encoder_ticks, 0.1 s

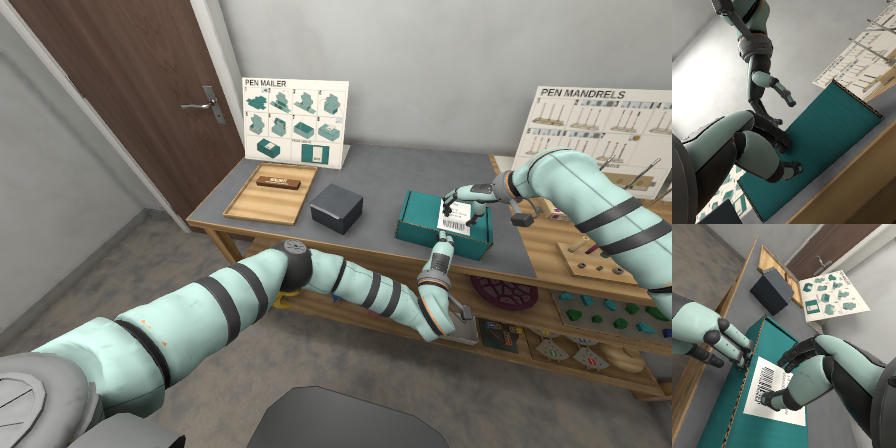R joints 62 50 -38 88 102 -80 1, 587 -165 949, 8 -2 -100, 50 87 2, 39, tips 13 13 105, 18 65 105, 3 65 105. L joints 74 4 -92 77 6 -106 142, 541 -138 886, 81 -9 -57, -57 6 -82, 21, tips 12 -22 105, 18 -56 105, 4 -56 105. Torso joints 230. Base. Camera 149 19 1353, 65 19 -74, 24 -97 -4
2750,2617,1621,3050,3205,1139,2056,39,13,13,105,18,65,105,3,65,105,2888,2092,1005,2922,2117,838,3667,21,12,-22,105,18,-56,105,4,-56,105,230,0,0,2048

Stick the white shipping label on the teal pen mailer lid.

2751,2629,1625,3058,3218,1132,2059,42,12,11,104,18,68,105,3,68,105,2883,2095,1009,2937,2117,827,3664,25,12,-19,105,18,-60,106,4,-59,105,230,0,0,2048
